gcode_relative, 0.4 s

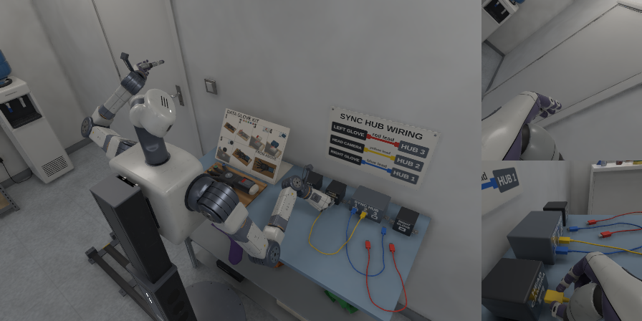R 603 -362 37, 63 -9 -77, -14 -99 -1, 5, tips 15 32 124, 16 60 125, 7 45 63, -10 43 56, -22 42 51. L 443 462 615, 100 1 3, 0 -98 18, 96, tips 15 12 123, 21 -106 124, 4 -106 125, -13 -107 122, -28 -104 102. Base. Camera -348 -709 1068, 59 53 -62, 61 -79 -9

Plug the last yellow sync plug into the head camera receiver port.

T1 G91 G1 X7.0 Y3.3 Z-1.4 A0.0 B0.0 C0.0 S0.0
T1 M100 (thumb) 2.0 18.2 -9.1
T1 M100 (index) 4.1 -17.5 -10.5
T1 M100 (middle) 0.0 -0.1 1.0
